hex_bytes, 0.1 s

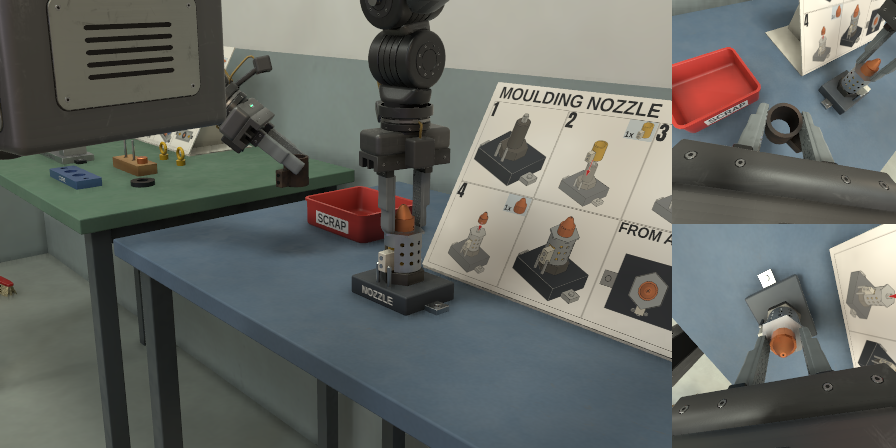R 88 286 984, 0 100 0, 88 0 47, 38. L -61 247 1172, 78 62 -9, -12 0 -99, 38. Base. Camera 395, 0 28 96, 100 1 0

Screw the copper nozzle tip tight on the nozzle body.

7FE7FB7FD7FF7FF573A76800800800800800800FFF800800800
